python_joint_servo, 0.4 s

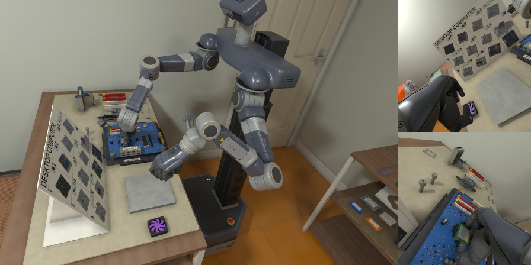R joints -10 82 -109 48 80 -104 154, 519 -40 39, 0 0 -100, -9 -100 0, 23, tips 16 20 106, 17 73 107, 6 43 74, -9 40 66, -21 40 60. L joints 82 55 -62 116 55 -91 13, 433 351 182, 0 0 -100, -100 1 0, 10, tips 18 -29 107, 17 -64 108, 6 -44 74, -10 -40 66, -22 -39 59. Torso joints 541. Base. Camera 617 903 797, -37 -73 -58, -92 36 14
right.servo_j([-0.173, 1.434, -1.894, 0.830, 1.400, -1.816, 2.680])
right.gripper.move(0.023)
right.move_thumb(0.016, 0.020, 0.106)
right.move_index(0.017, 0.073, 0.107)
right.move_middle(0.006, 0.043, 0.074)
right.move_ring(-0.009, 0.040, 0.066)
right.move_little(-0.021, 0.040, 0.060)
left.servo_j([1.423, 0.962, -1.074, 2.029, 0.956, -1.589, 0.228])
left.gripper.move(0.010)
left.move_thumb(0.018, -0.029, 0.107)
left.move_index(0.017, -0.064, 0.108)
left.move_middle(0.006, -0.044, 0.074)
left.move_ring(-0.010, -0.040, 0.066)
left.move_little(-0.022, -0.039, 0.059)
torso.move(0.541)
base.move(0.000, 0.000, 0.000)

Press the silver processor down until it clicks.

right.servo_j([-0.171, 1.430, -1.896, 0.829, 1.400, -1.812, 2.679])
right.gripper.move(0.018)
right.move_thumb(0.017, 0.022, 0.107)
right.move_index(0.018, 0.066, 0.107)
left.servo_j([1.422, 0.964, -1.074, 2.028, 0.956, -1.589, 0.229])
left.move_little(-0.021, -0.039, 0.059)
